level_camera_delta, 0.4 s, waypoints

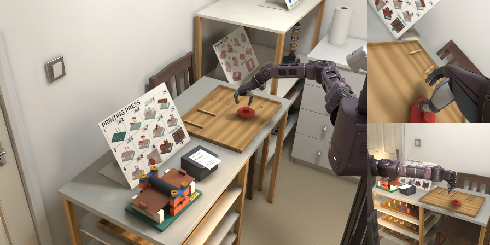R 295 1037 1756, -1 100 -1, -95 0 31, 43, tips 12 11 104, 20 67 105, 6 67 105, -8 34 55, -18 33 50. Base. Camera 1153, 0 55 84, 100 0 0

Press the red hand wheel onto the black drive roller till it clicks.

R527537560501500500501t500500500i500501500m500500500r500500499l501500499 B500500500
